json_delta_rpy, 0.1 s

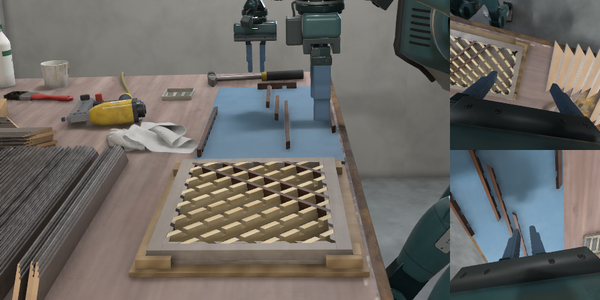R 446 -545 116, 0 0 -100, 100 0 0, 20. L 328 420 266, 0 -1 -100, 1 100 -1, 110. Base. Camera 380 1419 516, 8 -95 -30, -100 -7 -4

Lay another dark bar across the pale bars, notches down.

{"base": {"forward": 0.0, "left": -6.6, "turn_left": 0.0}}
